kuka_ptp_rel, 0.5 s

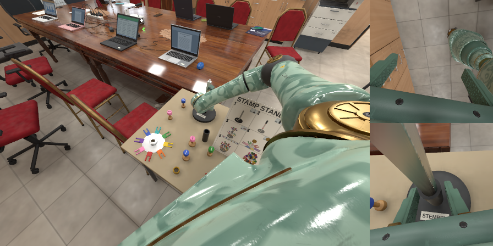R joints 76 57 -115 93 50 -83 -30, 487 -479 869, 39 -60 -70, -83 -55 0, 44. L joints 120 2 56 113 2 135 0, 170 502 1313, 0 0 -100, 0 -100 0, 110. Torso joints 395. Base. Head -37 53. Camera 107 -44 1424, 49 -36 -79, -60 -80 0

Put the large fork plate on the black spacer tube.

R: PTP_REL {A1 1.46, A2 0.72, A3 1.54, A4 8.32, A5 4.94, A6 -9.41, A7 4.64}
R: GRIP(57.5)
L: PTP_REL {A1 -0.05, A2 0.02, A3 0.04, A4 -0.05, A5 0.03, A6 0.04, A7 0.03}
